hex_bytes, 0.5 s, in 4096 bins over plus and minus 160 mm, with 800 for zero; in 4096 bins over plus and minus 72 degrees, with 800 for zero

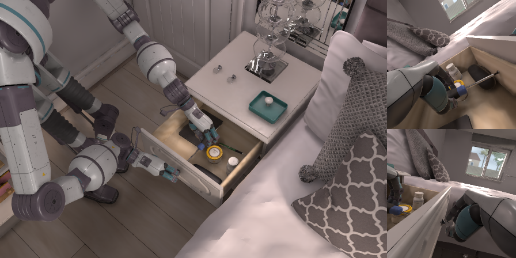R -125 1454 779, 56 83 0, 62 -42 -67, 15, tips 21 37 153, 34 71 154, 9 73 154. L 15 1450 941, 20 97 -16, -77 26 59, 25, tips 21 -34 153, 32 -78 154, 9 -80 154. Base. Camera 2018, -2 82 57, 100 3 0

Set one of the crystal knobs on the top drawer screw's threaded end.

80980C8088CF7E9855FFF7FC7DC80E7FD81180C801817808800800800800800800EA4800800800800800800800800800800800800
